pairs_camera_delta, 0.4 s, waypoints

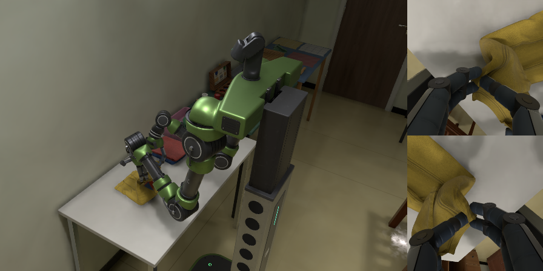R -221 137 1877, 17 89 42, 95 -26 16, 0, tips 0 -14 143, 12 1 145, -12 -2 144. L -285 203 1776, 16 89 43, -38 -34 86, 0, tips 0 13 143, 12 1 146, -12 -1 145. Base. Camera 1328, 8 -83 -55

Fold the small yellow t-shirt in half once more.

R: position x=-33 y=+13 z=+31 rotation rx=-1.6 ry=+4.1 rz=-2.1 thumb thumb_x=+0 thumb_y=+18 thumb_z=-9 index index_x=+0 index_y=-14 index_z=-8 middle middle_x=+0 middle_y=-12 middle_z=-7 | L: position x=-31 y=+12 z=+28 rotation rx=-2.6 ry=+0.3 rz=-3.8 thumb thumb_x=+0 thumb_y=-18 thumb_z=-9 index index_x=+0 index_y=+17 index_z=-9 middle middle_x=+0 middle_y=+14 middle_z=-8 | base forward=+0 left=+0 turn_left=+0.0
